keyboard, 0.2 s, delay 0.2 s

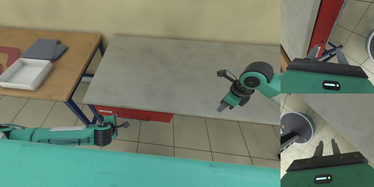R 377 505 284, 0 100 0, 73 0 68, 29. L -143 691 292, 7 78 62, 12 61 -79, 63. Base. Head 6 54. Camera 1469, 0 81 58, 100 0 0

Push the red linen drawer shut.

L> a20 r22 s12 k1 q2 l2 z17
